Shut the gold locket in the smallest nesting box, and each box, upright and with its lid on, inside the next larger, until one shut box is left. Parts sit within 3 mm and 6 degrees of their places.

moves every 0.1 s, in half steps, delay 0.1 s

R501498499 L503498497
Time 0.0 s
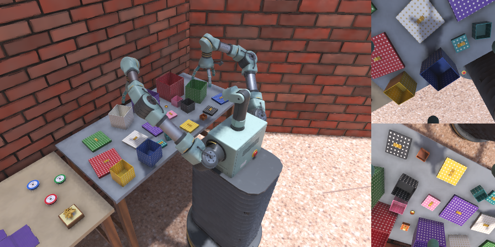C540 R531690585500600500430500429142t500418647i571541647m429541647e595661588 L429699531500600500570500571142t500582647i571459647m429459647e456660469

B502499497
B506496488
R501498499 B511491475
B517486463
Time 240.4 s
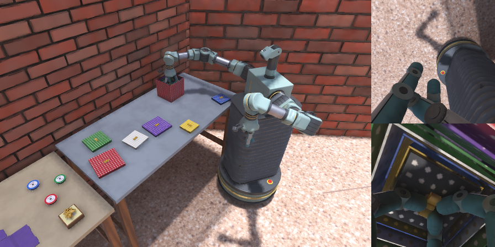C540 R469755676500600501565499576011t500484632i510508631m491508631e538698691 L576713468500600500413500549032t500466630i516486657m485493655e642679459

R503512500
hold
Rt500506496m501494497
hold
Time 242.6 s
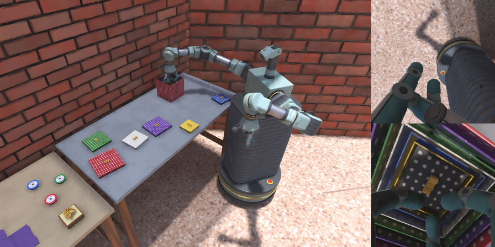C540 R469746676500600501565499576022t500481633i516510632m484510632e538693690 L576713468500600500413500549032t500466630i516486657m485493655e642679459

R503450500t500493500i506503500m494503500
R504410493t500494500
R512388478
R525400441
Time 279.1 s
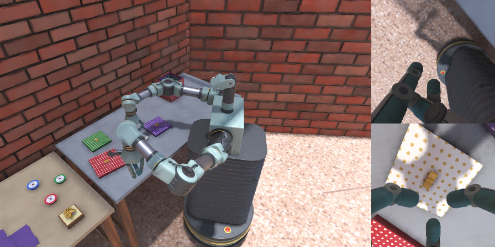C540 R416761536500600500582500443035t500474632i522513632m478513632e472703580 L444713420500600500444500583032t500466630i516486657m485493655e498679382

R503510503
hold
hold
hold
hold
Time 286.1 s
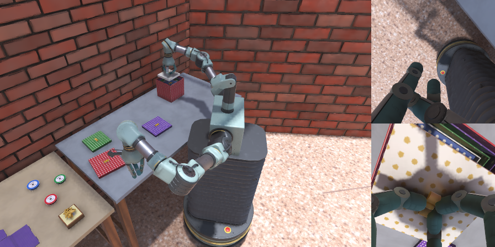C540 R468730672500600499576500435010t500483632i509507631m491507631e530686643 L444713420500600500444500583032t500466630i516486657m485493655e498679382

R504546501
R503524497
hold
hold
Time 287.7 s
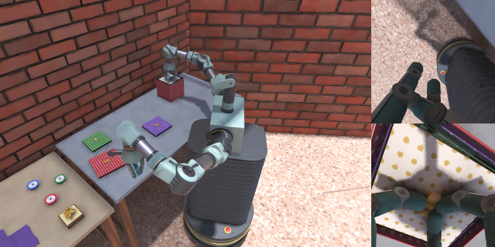C540 R468741674500600500576500435010t500483632i509506631m491507631e532692645 L444713420500600500444500583032t500466630i516486657m485493655e498679382

R504502496499506499500
R506506497
R506508497
R504510498
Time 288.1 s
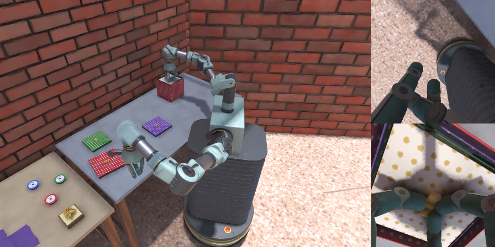C540 R469742674500600499575499434010t500483632i509506631m491507631e532692645 L444713420500600500444500583032t500466630i516486657m485493655e498679382

R503510497
R501510496
R501510496
R501512496
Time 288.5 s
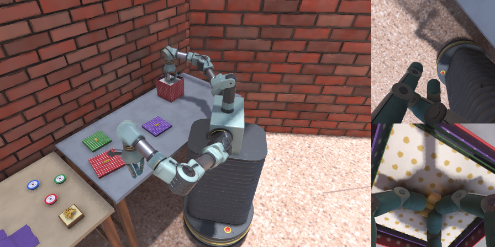C540 R469744673500600499575499433010t500483632i509506631m491507631e533694646 L444713420500600500444500583032t500466630i516486657m485493655e498679382

R503512497
R504512498
R504510498
R504510498
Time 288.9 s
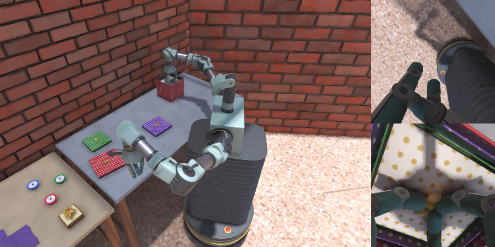C540 R469747673500600499575499433010t500483632i509506631m491507631e533695646 L444713420500600500444500583032t500466630i516486657m485493655e498679382

R503512500
R503512500
hold
hold
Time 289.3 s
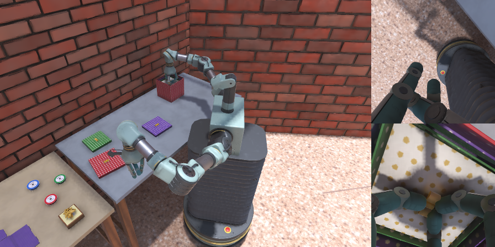C540 R469749673500600499575499433010t500483632i509506632m491507631e534696647 L444713420500600500444500583032t500466630i516486657m485493655e498679382

R503498497
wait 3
Rt500504498i500497498m501497498
R501494499t500501500i499500500m501500500
R501476499t500498500i501501500m499501500
R501456499t500497500i503501500m497501500
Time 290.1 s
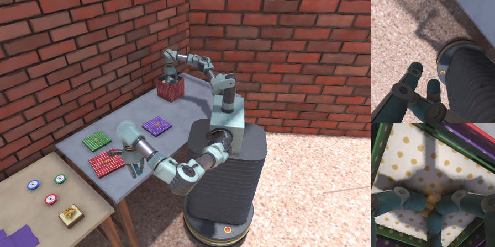C540 R469749673500600499575499433011t500482632i509507631m491507632e534696647 L444713420500600500444500583032t500466630i516486657m485493655e498679382

R501434499t500496500i504502500m496502500
R504426498t500494499i509504500m491504500
R504434498t500497500i508504501m492504501
R503450497m493502501
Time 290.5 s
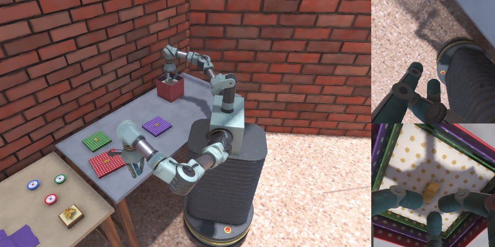C540 R469740673500600499575499433020t500478632i513509632m487509632e533692645 L444713420500600500444500583032t500466630i516486657m485493655e498679382

R501472499t500501501
R501486499
Ri501500500
hold
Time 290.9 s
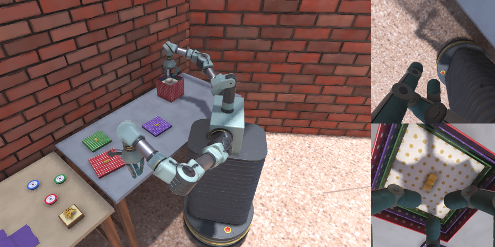C540 R469734673500600499575499433029t500477633i519512632m481511632e532689644 L444713420500600500444500583032t500466630i516486657m485493655e498679382

hold
B501503500
B506511500
B512523500
B518535500
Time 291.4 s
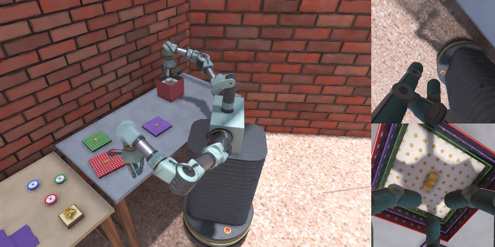C540 R469735672500600499575499433030t500477633i520512632m480511632e530689642 L444712420500600499444500583032t500466630i516486657m485493655e497679380

B522545501
B526552501
B527555501
B528555500
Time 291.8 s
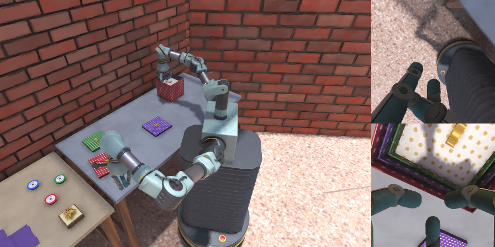C540 R455734655501600499575499434030t500477633i520512632m480511632e518688626 L430714402500600500444500583032t500466630i516486657m485493655e485679364

B526552501
B524547501
B519539501
B514528500
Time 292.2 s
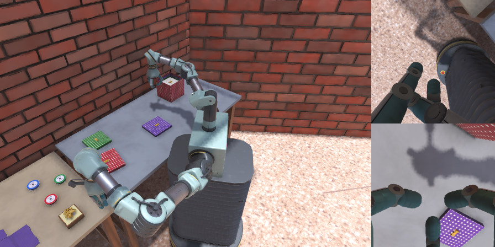C540 R439734634501600500575499434030t500477633i520512632m480511632e503689606 L415714381500600500444500583032t500466630i516486657m485493655e470679344

B508516500
B504507500
B506509500
B512519500
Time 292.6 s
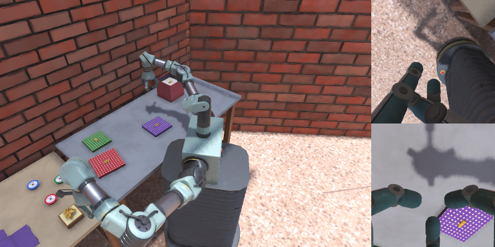C540 R434734627500600500575499434030t500477633i520512632m480511632e497689598 L410713373500600500444500583032t500466630i516486657m485493655e464679336

B520531500
B526541500
B531548500
B533552501
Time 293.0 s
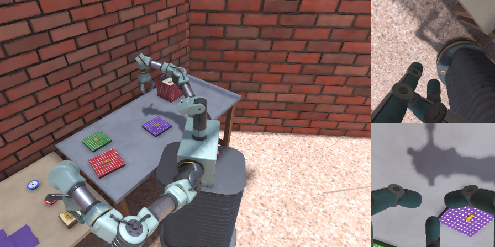C540 R425735617500600499575499434030t500477633i520512632m480511632e487688588 L401713364500600500444500583032t500466630i516486657m485493655e455679326

B533553501
R510500507499502501500 B532551500
B529545500
B524538500
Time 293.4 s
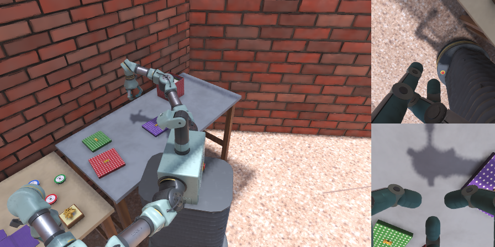C540 R406734597500600499575499434030t500477633i520512632m480511632e469689568 L383713344500600500444500583032t500466630i516486657m485493655e437679306

B518529500
B512519500
hold
hold
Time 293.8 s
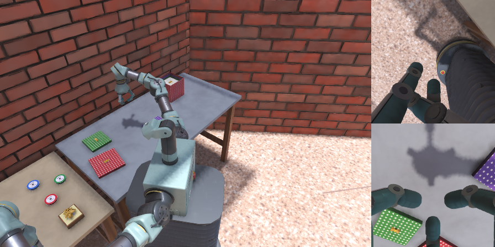C540 R395734584500600499575499433030t500477633i520512632m480511632e459689557 L372714331500600500444500583032t500466630i516486657m485493655e427679294

R504502504500498500500i501500500m499501500 B500500500
R491508486500488500500t500497500i503501500m497502500
R470514464500474500500
R451528441500454500500
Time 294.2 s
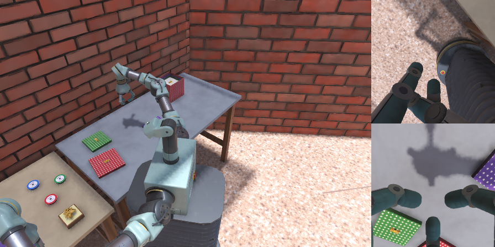C540 R396735585500600499576499435031t500476633i521512632m479512633e459689556 L373712333500600500444500583032t500466630i516486657m485493655e426679294

R438540426500436500500i501501500
R431550416501424501500
R425556408500418503500
R422558405500414503500
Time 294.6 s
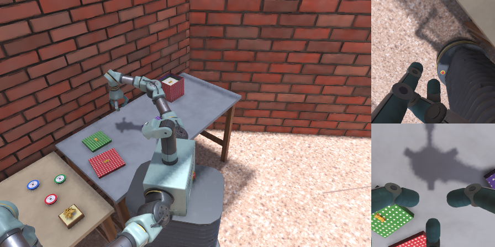C540 R386741574501600500593499463036t500474633i523513632m477513633e453691555 L372713332500600500444500583032t500466630i516486657m485493655e426679294

R419558402499414501500
R419558402500414500500
R420558404499414501500
R425556408500418503500
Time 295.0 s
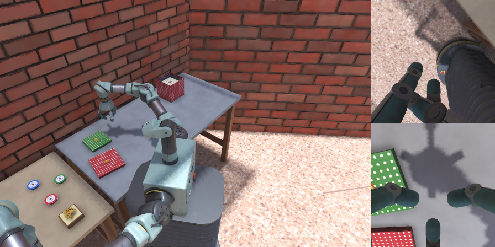C540 R372752558501600500599499513036t500474633i523513632m477513633e442694550 L372713332500600500444500583032t500466630i516486657m485493655e426679294

R429552415500422503500
R438544426500434503500
R450536439499446501500
R465526456499460501500
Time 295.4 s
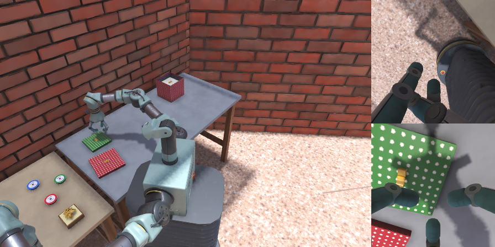C540 R359761543500600500582500557036t500474633i523513632m477513633e430698542 L372713332500600500444500583032t500466630i516486657m485493655e426679294

R476516470500472500500
hold
hold
R501498499
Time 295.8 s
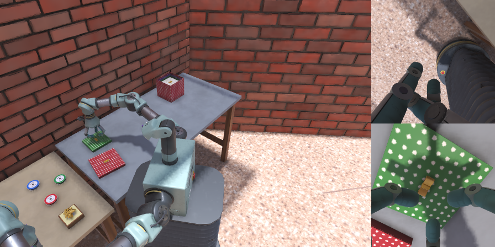C540 R353765536500600500570500572036t500474633i523513632m477513633e424701537 L372713332500600500444500583032t500466630i516486657m485493655e426679294

hold
hold
R503514500
R501530499
R501544499
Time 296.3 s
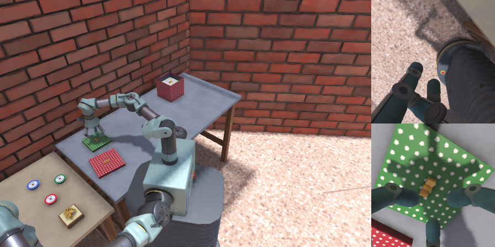C540 R353766536500600500570500572036t500474633i523513632m477513633e424701537 L372713332500600500444500583032t500466630i516486657m485493655e426679294

R501546499499498501500
R501538499
R503528500
R503514500
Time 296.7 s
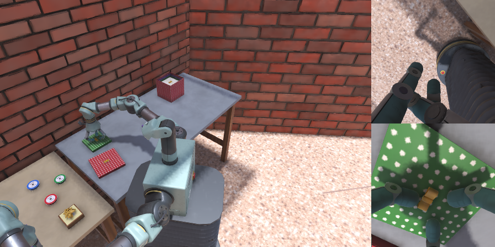C540 R353774536500600500569500572036t500474633i523513632m477513633e423705537 L372713332500600500444500583032t500466630i516486657m485493655e426679294

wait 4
R503500503
hold
hold
Ri500500501
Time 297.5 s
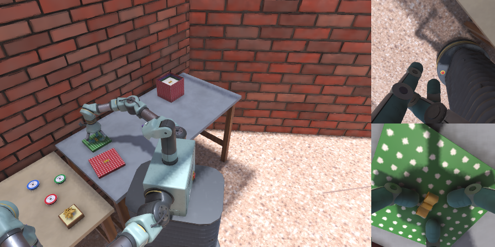C540 R353775536500600499569501572036t500474633i523513632m478513632e423707537 L372713332500600500444500583032t500466630i516486657m485493655e426679294

hold
Rt500501500m500500501
hold
Rt500505500i496498501m503498501
R503502500t500505500i496498500m504498500
Ri495498500m505498500
Rt500503500i495497500m505498500
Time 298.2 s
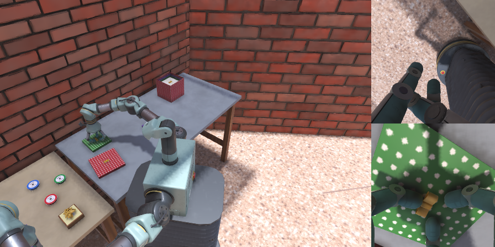C540 R353775536500600499569501572029t500478633i520511633m480511633e423707537 L372713332500600500444500583032t500466630i516486657m485493655e426679294

Rt500498500m504498500
Ri496497500m504497500
Ri496497500m504497500
R503502500i496498500m504497500
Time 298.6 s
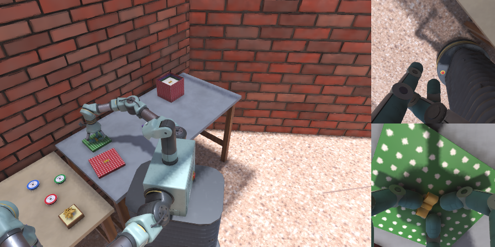C540 R353776536500600499569501572022t500478632i515508632m485509632e423707537 L372713332500600500444500583032t500466630i516486657m485493655e426679294

Ri496498500m504498500
R503504500i496498500m504498500
Ri496498501m504498501
Ri496498501m504498501
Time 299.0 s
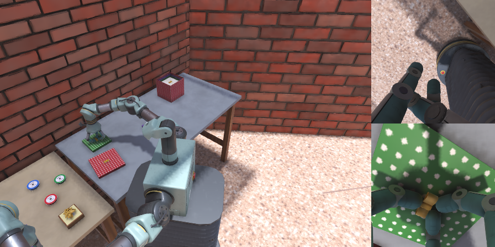C540 R353776536499600499569501572015t500478632i510506632m490506632e423707537 L372713332500600500444500583032t500466630i516486657m485493655e426679294

R503502500i496498501m504498501
Ri496498500m504498500
Ri496498500m499500500
R501504499t500505499i498499498m502499498
Rt500507498i495497496m505497496
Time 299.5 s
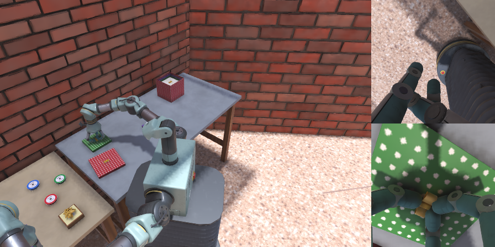C540 R353776536499600499569501572010t500477632i506504633m492504632e423707537 L372713332500600500444500583032t500466630i516486657m485493655e426679294

Rt500508497i493496494m508496494
Rm508495494
Ri492495494m509495494
Rt500506497
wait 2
R503486500
R503474500500500500500
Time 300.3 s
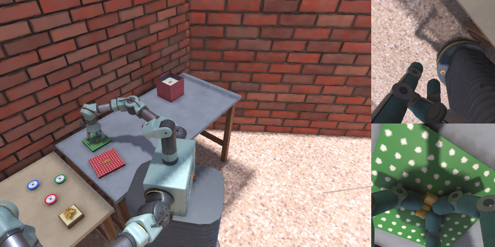C540 R353776536500600500569501572008t500480632i506504632m493504632e423707537 L372713332500600500444500583032t500466630i516486657m485493655e426679294

R501458499t500507497
R504450498
R504454498
R504464498
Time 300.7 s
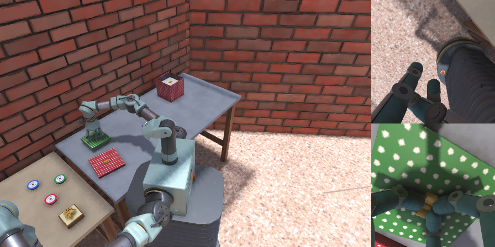C540 R353769536500600500569501572008t500481632i507504633m493505633e424704537 L372713332500600500444500583032t500466630i516486657m485493655e426679294

hold
hold
hold
hold
hold
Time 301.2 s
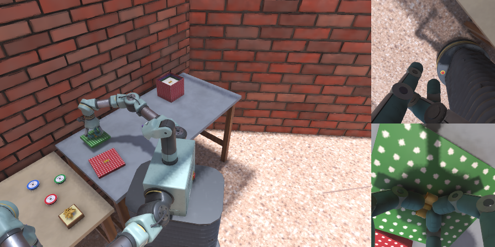C540 R353766536500600500569501572008t500481632i507504633m493505633e424701537 L372713332500600500444500583032t500466630i516486657m485493655e426679294

hold
B500499500
B496494500
B489484500
B482473500
B475463500
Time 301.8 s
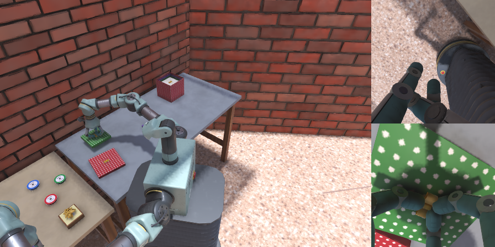C540 R354767537500600500569500572008t500481632i507504633m493505633e426701540 L373714333501600500444500583032t500466630i516486657m485493655e429679296

B470455499
B467450499
B466448500
B466449500
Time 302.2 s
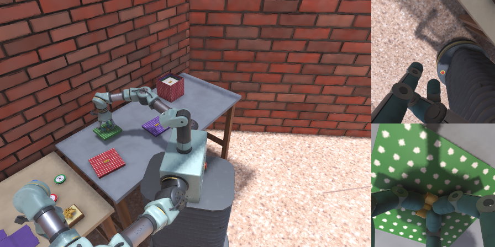C540 R371766555499600499569501572008t500481632i507504633m493505633e442701556 L390713351500600500444500583032t500466630i516486657m485493655e444679313

B469454500
R501496499 B473460499
B479468499
B486479500
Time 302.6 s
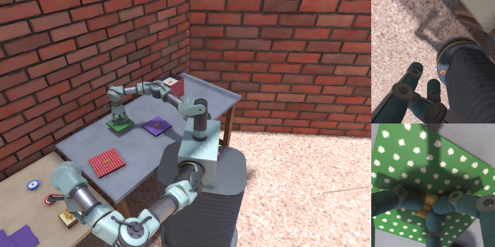C540 R388766573499600499569501572008t500481632i507504633m493505633e458701573 L407713369500600500444500583032t500466630i516486657m485493655e460679330

B493490500
B496493500
B493486500
B487474500
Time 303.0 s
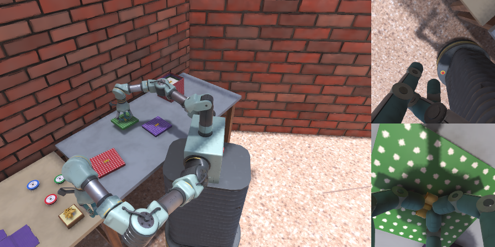C540 R393766578500600499569501572008t500481632i507504633m493505633e463701579 L411713374500600500444500583032t500466630i516486657m485493655e465679336

B481462499
B476453499
B472447499
B471445499
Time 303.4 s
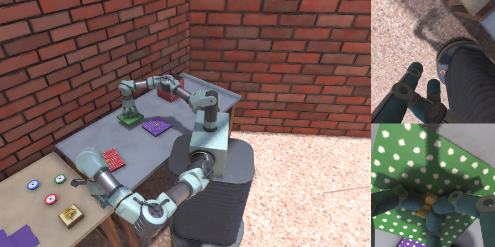C540 R403766592500600500569501572008t500481632i507504633m493505633e475701593 L421713387500600500444500583032t500466630i516486657m485493655e475678349

B472445499
B474449499
B477456499
B482464499
